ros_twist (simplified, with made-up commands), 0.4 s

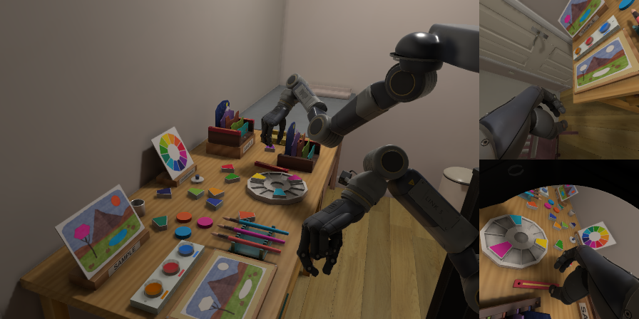R 325 -610 119, 1 0 -100, 88 47 1, 33, tips 15 23 125, 24 71 125, 6 71 126, -10 40 66, -21 39 60. L 431 138 154, 9 38 -92, -100 0 -10, 12, tips 15 -33 125, 23 -60 126, 6 -61 125, -10 -40 66, -22 -39 60. Base. Camera 693 654 621, -17 -90 -41, -99 17 4

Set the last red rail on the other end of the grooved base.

right_twist: {linear: {x: 0.016, y: -0.013, z: -0.088}, angular: {x: 0.01, y: 0.03, z: 0.66}}
right_gripper: {position: 0.033}
right_thumb: {thumb_x: 0.000, thumb_y: 0.000, thumb_z: 0.000}
right_index: {index_x: 0.000, index_y: 0.000, index_z: 0.000}
right_middle: {middle_x: 0.000, middle_y: 0.000, middle_z: 0.000}
right_ring: {ring_x: 0.000, ring_y: 0.000, ring_z: 0.000}
right_little: {little_x: 0.000, little_y: 0.000, little_z: 0.000}
left_twist: {linear: {x: 0.000, y: 0.000, z: 0.000}, angular: {x: 0.00, y: 0.00, z: 0.00}}
left_gripper: {position: 0.012}
left_thumb: {thumb_x: 0.000, thumb_y: 0.000, thumb_z: 0.000}
left_index: {index_x: 0.000, index_y: 0.000, index_z: 0.000}
left_middle: {middle_x: 0.000, middle_y: 0.000, middle_z: 0.000}
left_ring: {ring_x: 0.000, ring_y: 0.000, ring_z: 0.000}
left_little: {little_x: 0.000, little_y: 0.000, little_z: 0.000}
cmd_vel: {linear: {x: 0.000, y: 0.000}, angular: {z: 0.000}}
